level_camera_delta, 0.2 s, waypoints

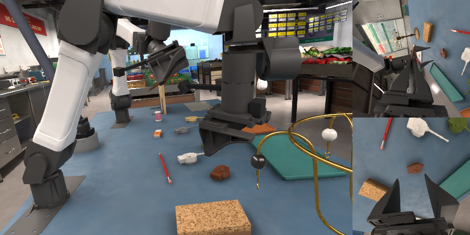R 69 187 446, -2 99 14, 61 -10 79, 64. L -42 52 535, 29 35 -89, 23 87 43, 4. Camera 274, -2 26 97, 100 8 0

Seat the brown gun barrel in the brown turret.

R511526506491504502500 L501483492493497489496
